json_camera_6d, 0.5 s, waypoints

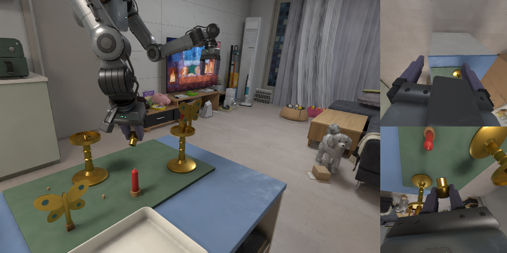R -174 26 680, 2 66 75, -99 -8 9, 29. L 102 -290 1165, -6 98 17, 65 17 -74, 94. Base. Camera 456, 5 -94 -34
{"right": {"position": [-0.174, 0.026, 0.680], "rotation": [-0.118, 0.743, -0.658, -0.993, -0.075, 0.094], "gripper": 0.029}, "left": {"position": [0.102, -0.290, 1.165], "rotation": [0.759, -0.068, 0.647, 0.648, 0.172, -0.742], "gripper": 0.094}, "base": [0.000, 0.000, 0.000]}

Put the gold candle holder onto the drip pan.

{"right": {"position": [-0.291, -0.032, 0.686], "rotation": [-0.087, 0.990, -0.109, -0.993, -0.078, 0.091], "gripper": 0.000}, "left": {"position": [0.101, -0.290, 1.166], "rotation": [0.759, -0.068, 0.648, 0.648, 0.173, -0.741], "gripper": 0.094}, "base": [0.000, 0.000, 0.000]}
